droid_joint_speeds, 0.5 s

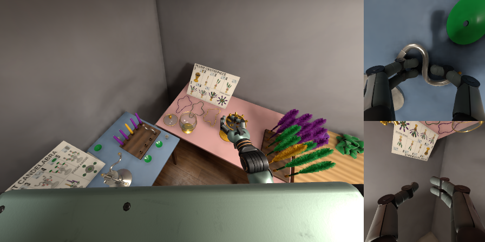R joints -36 12 136 0 -24 -90, 450 -242 1178, 97 8 -25, -12 98 -17, 23, tips 0 -20 145, 12 20 147, -12 20 147. L joints -45 29 80 42 -34 -57, 68 423 764, 5 -5 -100, -72 69 -7, 21, tips 0 20 130, 12 -19 131, -12 -19 131. Torso joints 936. Base. Camera 119 -1 1684, 54 -1 -84, -2 -100 0

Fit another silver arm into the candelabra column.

[0.00, -0.01, 0.00, 0.01, 0.00, -0.01, 0.81, 0.000, 0.000, 0.000, 0.000, 0.000, 0.000, 0.000, 0.000, 0.000, 0.02, 0.00, -0.04, 0.03, 0.01, -0.04, 0.83, 0.000, 0.000, 0.000, 0.000, 0.000, 0.000, 0.000, 0.000, 0.000, 0.000, 0.000, 0.000, 0.000]
